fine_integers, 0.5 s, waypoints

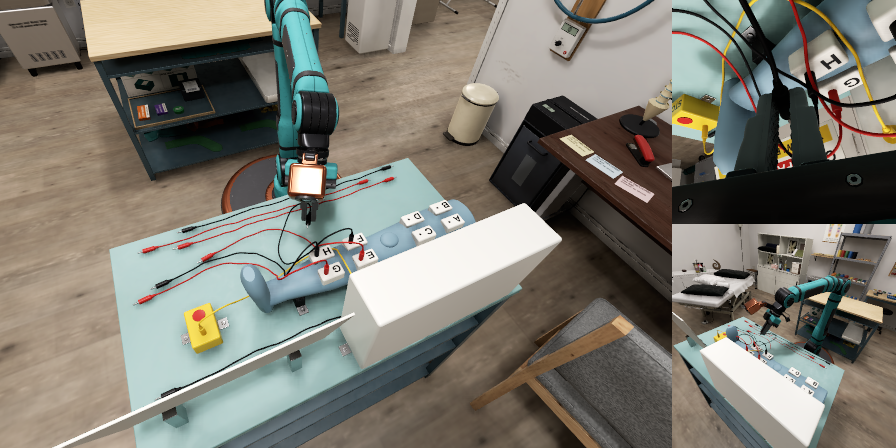R 518 -326 1023, 35 -37 -86, 73 69 0, 11. Base. Camera 900 -668 1651, -40 47 -79, 69 72 7
51832,-32585,102264,10425,24258,-2902,1052,0,0,0

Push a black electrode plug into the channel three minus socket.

65967,-18731,106549,4182,25764,-1108,10,-3,4,0
